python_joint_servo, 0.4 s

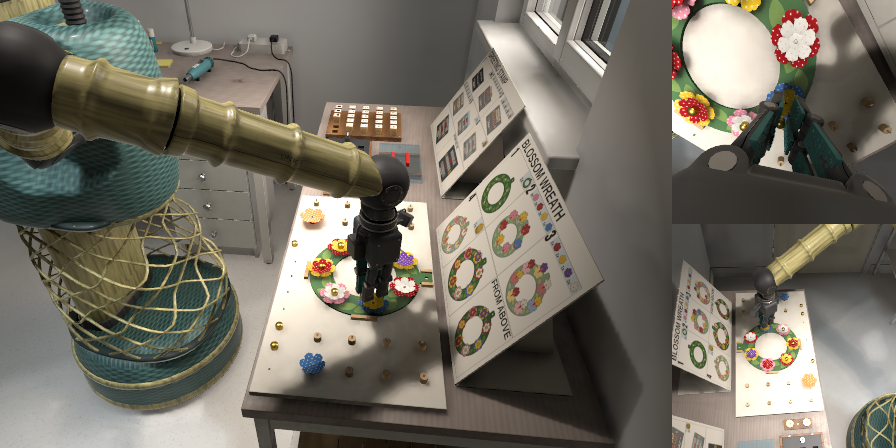R joints 131 39 33 95 -58 -63 -5, 789 -324 68, -1 0 -100, 60 -80 0, 12. Torso joints 444. Camera 857 -939 694, -17 77 -61, 97 22 0
arm.servo_j([2.280, 0.673, 0.570, 1.661, -1.009, -1.099, -0.082])
arm.gripper.move(0.012)
torso.move(0.444)

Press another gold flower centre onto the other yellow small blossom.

arm.servo_j([2.249, 0.644, 0.579, 1.626, -1.000, -1.082, -0.085])
arm.gripper.move(0.009)
